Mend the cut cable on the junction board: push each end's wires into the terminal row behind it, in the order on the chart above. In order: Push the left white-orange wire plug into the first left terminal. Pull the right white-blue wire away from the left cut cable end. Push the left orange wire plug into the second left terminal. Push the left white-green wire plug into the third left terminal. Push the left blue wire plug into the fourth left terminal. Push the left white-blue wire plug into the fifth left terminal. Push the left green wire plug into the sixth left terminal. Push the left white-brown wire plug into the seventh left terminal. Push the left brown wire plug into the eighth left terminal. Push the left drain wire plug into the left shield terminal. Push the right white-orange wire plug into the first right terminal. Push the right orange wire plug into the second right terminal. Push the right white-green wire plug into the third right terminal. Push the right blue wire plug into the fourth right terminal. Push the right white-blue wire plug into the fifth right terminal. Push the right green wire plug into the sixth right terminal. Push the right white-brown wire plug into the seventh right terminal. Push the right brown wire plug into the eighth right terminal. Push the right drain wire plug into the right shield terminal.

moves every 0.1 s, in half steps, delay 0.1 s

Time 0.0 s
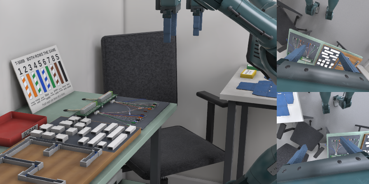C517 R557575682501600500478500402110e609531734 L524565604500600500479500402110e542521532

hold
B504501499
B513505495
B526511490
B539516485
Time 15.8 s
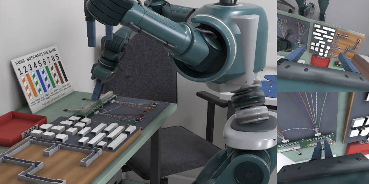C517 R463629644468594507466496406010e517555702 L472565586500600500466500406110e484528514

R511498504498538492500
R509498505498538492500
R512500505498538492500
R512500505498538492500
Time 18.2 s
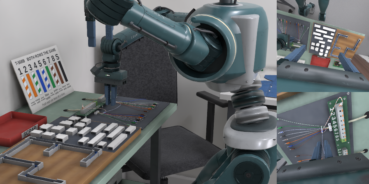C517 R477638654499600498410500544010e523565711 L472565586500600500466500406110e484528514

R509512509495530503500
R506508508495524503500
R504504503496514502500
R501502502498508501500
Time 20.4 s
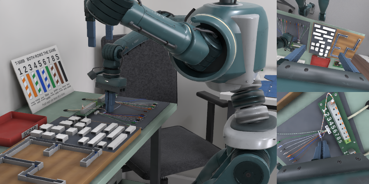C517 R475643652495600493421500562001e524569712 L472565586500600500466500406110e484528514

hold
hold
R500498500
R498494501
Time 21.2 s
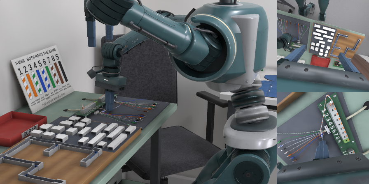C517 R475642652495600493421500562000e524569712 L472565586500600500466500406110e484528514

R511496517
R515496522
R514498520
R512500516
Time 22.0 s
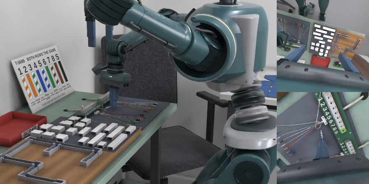C517 R479640658495600493421500562000e529568717 L472565586500600500466500406110e484528514

hold
hold
hold
hold
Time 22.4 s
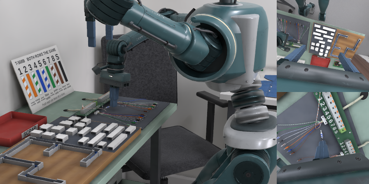C517 R479640658495600493421500562000e529568717 L472565586500600500466500406110e484528514

hold
hold
hold
hold
hold
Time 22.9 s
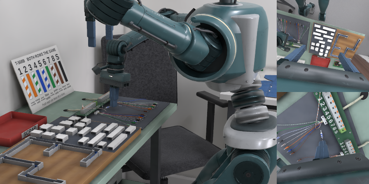C517 R479640658495600493421500562000e529568717 L472565586500600500466500406110e484528514

hold
hold
hold
hold
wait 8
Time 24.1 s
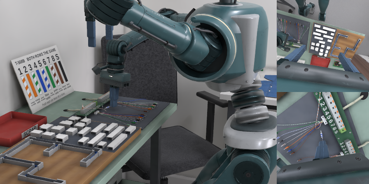C517 R479640658495600493421500562000e529568717 L472565586500600500466500406110e484528514

hold
hold
hold
hold
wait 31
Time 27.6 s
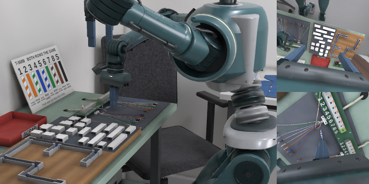C517 R479640658495600493421500562000e529568717 L472565586500600500466500406110e484528514

hold
R505500497500490500500
R510500497498478501500
R513498496498470501500
R516498497498464501500
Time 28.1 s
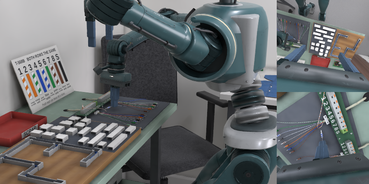C517 R480640657495600492417500556000e530568717 L472565586500600500466500406110e484528514

R518498496498462501500
R520498495498462501500
R519498493498462501500
R517496494498462501500
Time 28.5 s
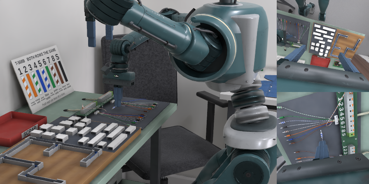C517 R483640657496599490405500532000e531568719 L472565586500600500466500406110e484528514

R518498496497464499500
R518498496499464498500e501492502
R519500497499462498500
R517500498498462501500
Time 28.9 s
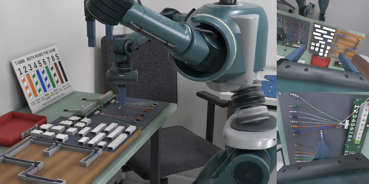C517 R487639656500599488400500506000e532567720 L472565586500600500466500406110e484528514

R518502500498462501500
R518502500497462499500
R518502500499462498500
R516504501499462498500
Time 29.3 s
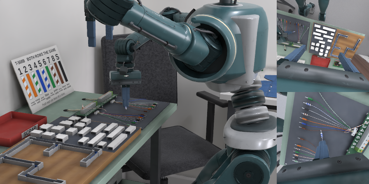C517 R491639655503599486402500478000e533567721 L472565586500600500466500406110e484528514

R516504501497462499500
R517504503497464499500
R519502502499462498500
R519504502499462498500
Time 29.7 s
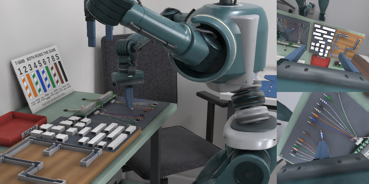C517 R494640656507599486412500453000e534568721 L472565586500600500466500406110e484528514

R516506501499466498500
R513508503497472499500
R509508500499478498500
R505508502500486500500e496494497
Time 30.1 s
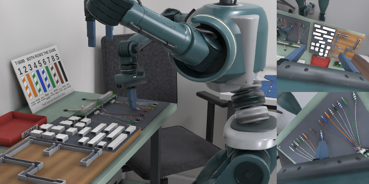C517 R498641656511599487426500433000e535568721 L472565586500600500466500406110e484528514

R503506501500492500500e496494497
R501502502500496500511
hold
R500500500
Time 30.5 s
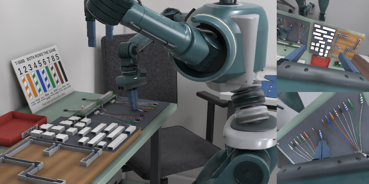C517 R498642656513598488431500427005e534568721 L472565586500600500466500406110e484528514

hold
hold
hold
R500490500
R499482498496498497500
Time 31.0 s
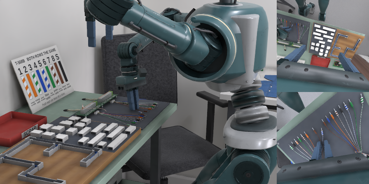C517 R498642656513598488431500427011e534568721 L472565586500600500466500406110e484528514

R496474493491494491500
R496474487485490483500
R495474480482488478500
R496478478481486474500
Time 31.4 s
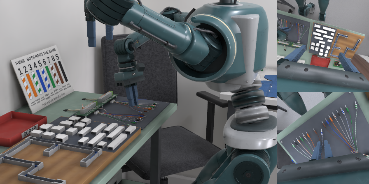C517 R498638655519597483434500425011e533567721 L472565586500600500466500406110e484528514

R497480475480484472500
R497482475478484473500
R497486475480484472500
R496492473479484470500
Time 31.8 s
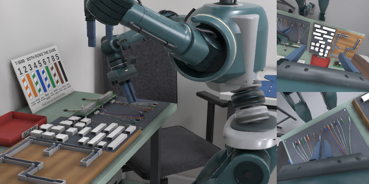C517 R497633650539588473443501418011e528570716 L472565586500600500466500406110e484528514

R494500470481482469500
R494506470482484469500
R493512468485484469500
R492516470485484469500
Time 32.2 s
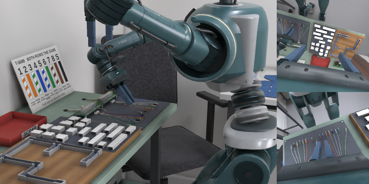C517 R496633644561573468453500412011e521576706 L472565586500600500466500406110e484528514

R495520476488486475500
R496520482491490482500
R499514489495494489500
R499508494497498495500
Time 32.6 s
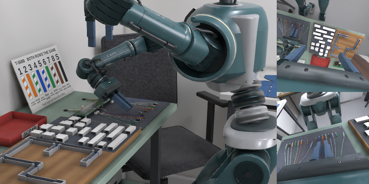C517 R495636639576557469462500408011e515583693 L472565586500600500466500406110e484528514

R499504498499500498500
hold
hold
R513502496499500498503
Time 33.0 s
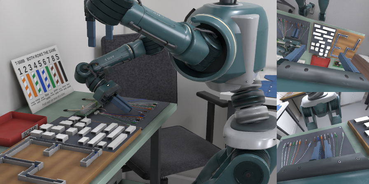C517 R495638638578554469463500407011e514585691 L472565586500600500466500406110e484528514

R528506493499500494500
R538508490497500490497
R539510488496500491500
R528510489
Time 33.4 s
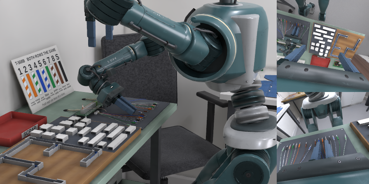C517 R499638637580551468463500407011e515587693 L472565586500600500466500406110e484528514

R517508494499500498500
hold
R504502498
R501502497
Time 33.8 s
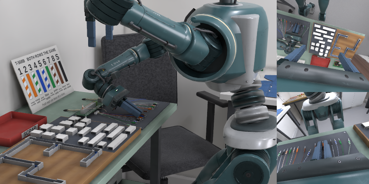C517 R504640636581549468463500407008e517589694 L472565586500600500466500406110e484528514

R498502496
R498502496494500501500e497496499
R499504498487500504500
R501506502482500509500
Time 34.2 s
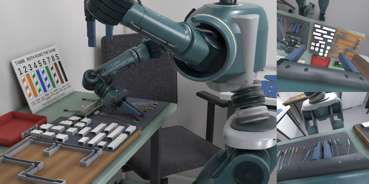C517 R504640635581548467463498407008e517589694 L472565586500600500466500406110e484528514

R501508502480500510500
R501506502487500506500
R500504500495500503500
hold
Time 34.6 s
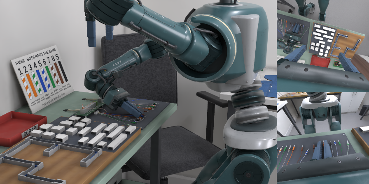C517 R504641635579548461464485408008e519590697 L472565586500600500466500406110e484528514

hold
hold
hold
hold
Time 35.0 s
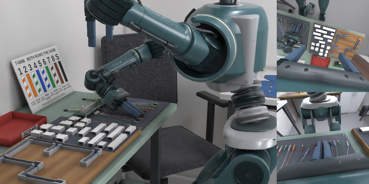C517 R504641635579548461464485408008e519590697 L472565586500600500466500406110e484528514

hold
hold
hold
R498496501501500502503
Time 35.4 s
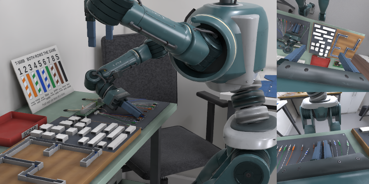C517 R504641635579548461464485408008e519590697 L472565586500600500466500406110e484528514

R496490502503500501500
R490482503508500498500
R485482505514500497500
R475488508520502499500
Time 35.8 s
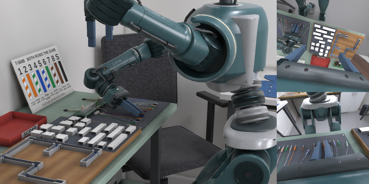C517 R503639635579548462464487408011e518589696 L472565586500600500466500406110e484528514

R466494512521502501500
R466500512514500502500
R472502511508500503500
R484504508
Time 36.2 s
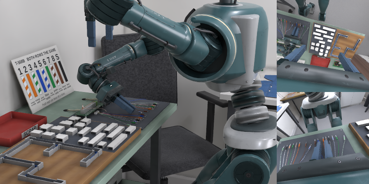C517 R497637638579553468463499407011e514585692 L472565586500600500466500406110e484528514

R491502504
hold
hold
hold
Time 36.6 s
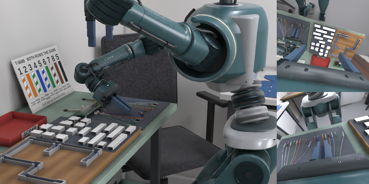C517 R494638639578554469463500407011e514585690 L472565586500600500466500406110e484528514

hold
R513502496496500500500
R526504489488502499500
R536506487482504500500
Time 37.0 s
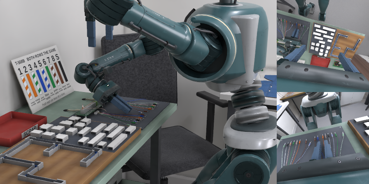C517 R495638638578554468463499407011e514585691 L472565586500600500466500406110e484528514

R535508485481504498500
R530510488486504498500
R520512490491502500500
R511510495
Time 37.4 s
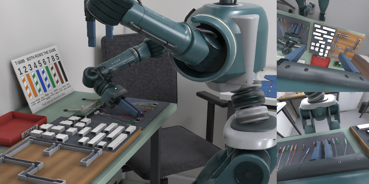C517 R502639635578549460461488409011e519589697 L472565586500600500466500406110e484528514

R504508498
hold
R502504499
hold
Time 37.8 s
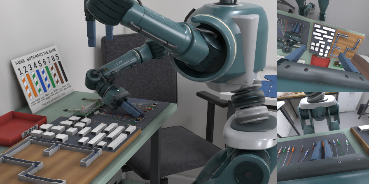C517 R504641635577548459460486409011e519590698 L472565586500600500466500406110e484528514

hold
hold
R500504500500500500489
hold
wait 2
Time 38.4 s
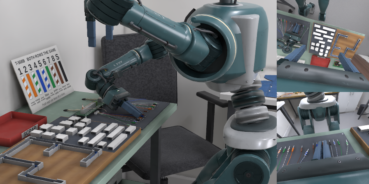C517 R503641635577548459460486409004e520590697 L472565586500600500466500406110e484528514

hold
hold
R498500501504498505500
R495492503508496512500
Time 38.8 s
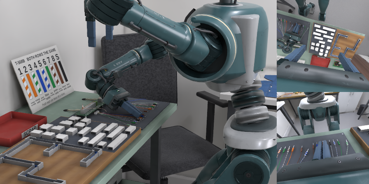C517 R503641635577548459460486409003e520591697 L472565586500600500466500406110e484528514

R487482506511492519500
R479476508512488525500
R476474510514486529500e487450504
R474476511515486531500e486448503
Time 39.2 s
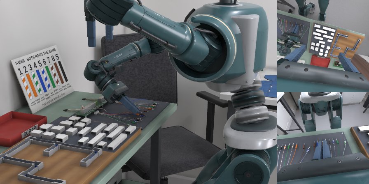C517 R500637636572562468468488406003e518585699 L472565586500600500466500406110e484528514

R470476512515486531500
R469476513513484531500
R469478513512484530500
R469478513513484531500
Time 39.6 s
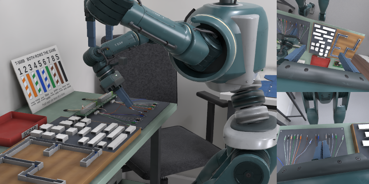C517 R494632639558579482481492402003e516575699 L472565586500600500466500406110e484528514

R469482513511484532500
R469486513507484532500
R469492513502484532500
R469494513500484531500
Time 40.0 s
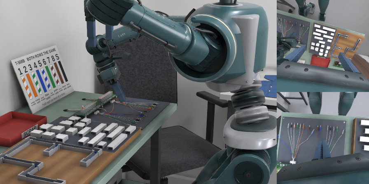C517 R488629641540591494494496400003e515568700 L472565586500600500466500406110e484528514

R467496514498484532500
R465496515498484532500
R466496512499484534500
R466496512501484533500
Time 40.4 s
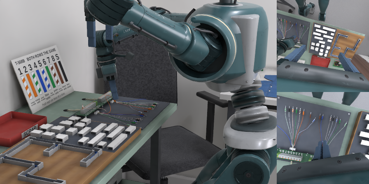C517 R481628644518598496507494400003e517565703 L472565586500600500466500406110e484528514

R467496514501482533500
R465496515499482534500
R464498513499482534500
R462500510498484532500
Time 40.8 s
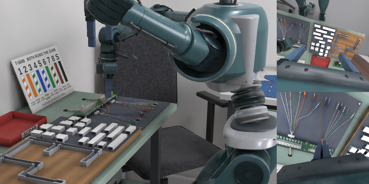C517 R473627647494600496521497402003e520563708 L472565586500600500466500406110e484528514

R461502501495484531500
R457506494493484530500
R454510489490484529500
R452512484490482529500
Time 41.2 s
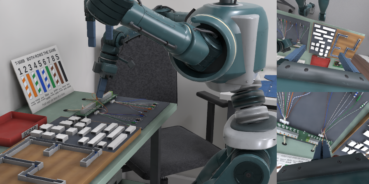C517 R465628647473596490532499405003e524564711 L472565586500600500466500406110e484528514

R456512484491484527500
R463510487492488524500
R474506493495492516500
R487504495495496509500
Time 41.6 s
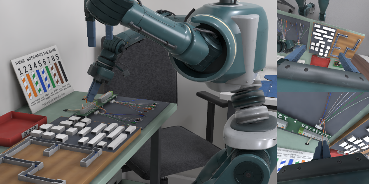C517 R457630643458589480542500409003e525569712 L472565586500600500466500406110e484528514

R495502498
hold
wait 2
R499504498
R499510498
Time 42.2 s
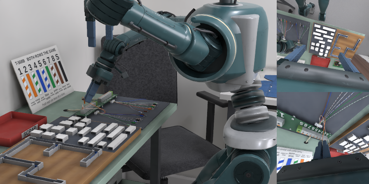C517 R455631643456587479543500410003e525570713 L472565586500600500466500406110e484528514

R500514500
R500512500
R500510500
R500508500
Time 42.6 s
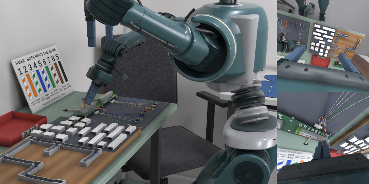C517 R455633643456588479543500410003e525571712 L472565586500600500466500406110e484528514

R500506500
hold
hold
hold
R500506500
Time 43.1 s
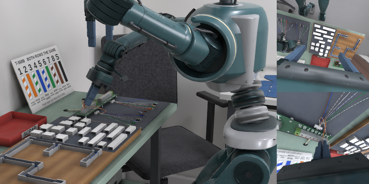C517 R455634643456587479543500410003e525572712 L472565586500600500466500406110e484528514

R500510500
R500514500
R500514500
R500512500
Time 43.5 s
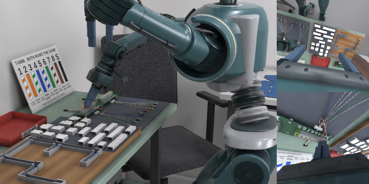C517 R455635643456587479543500410003e525572712 L472565586500600500466500406110e484528514

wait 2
R500504500
R500502500
R500500500
R500498500
hold
